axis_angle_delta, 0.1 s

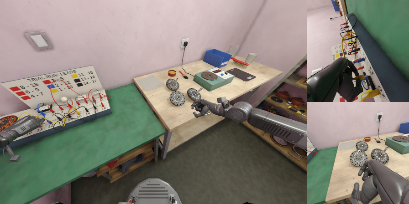R 459 -229 990, 2 67 -74, 100 -3 0, 12, tips 17 28 106, 18 66 108, 6 43 74, -10 40 66, -22 39 60. L 414 693 953, 66 61 -43, -69 73 -1, 1, tips 17 -34 107, 19 -56 108, 7 -45 63, -10 -43 57, -22 -42 51. Base. Head 0 45. Camera 73 1 1460, 70 0 -71, 0 -100 0

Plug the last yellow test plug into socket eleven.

right position: 0.0 0.0 0.0; gripper: 1.2; thumb: 0.0 0.0 0.0; index: -0.1 0.0 0.0; middle: -0.1 0.0 0.0; ring: 0.0 0.0 0.1; little: 0.0 0.0 -0.1
left position: 0.1 -0.2 -0.6; rotation: -1.00 0.09 0.00 5.6; gripper: 0.0; thumb: 0.1 -0.5 -0.2; index: 0.1 0.5 -0.2; middle: 0.0 0.1 0.0; ring: -0.1 0.0 -0.1; little: 0.1 0.1 0.1
base: 0.0 0.0 0.0
head: -0.1 0.0
